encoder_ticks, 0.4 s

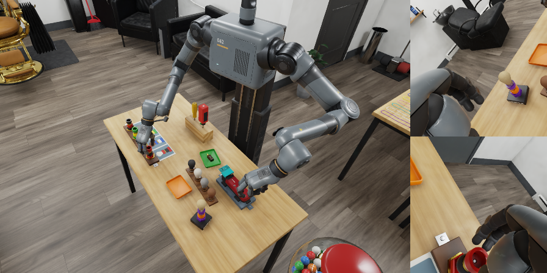R joints -6 36 -28 105 19 -52 19, 468 -245 84, -11 -2 -99, 96 24 -11, 45, tips 17 16 123, 26 76 125, 6 78 125, -13 42 62. L joints -12 61 8 119 77 -65 -24, 469 369 289, 0 0 -100, -76 65 0, 58, tips 17 -10 124, 27 -84 125, 6 -85 125, -13 -40 66. Torso joints 834. Base. Camera 988 576 1064, -55 -46 -69, -65 76 1
1977,2460,1730,3240,2264,1459,2269,45,17,16,123,26,76,125,6,78,125,-13,42,62,1906,2737,2136,3408,2922,1313,1777,58,17,-10,124,27,-84,125,6,-85,125,-13,-40,66,834,0,0,2048

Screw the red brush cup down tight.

2177,2667,1596,3178,2867,1487,1558,43,17,17,123,27,76,125,6,77,125,-13,40,67,1905,2738,2139,3409,2923,1311,1778,58,17,-10,124,27,-84,125,6,-85,125,-13,-40,66,833,0,0,2048
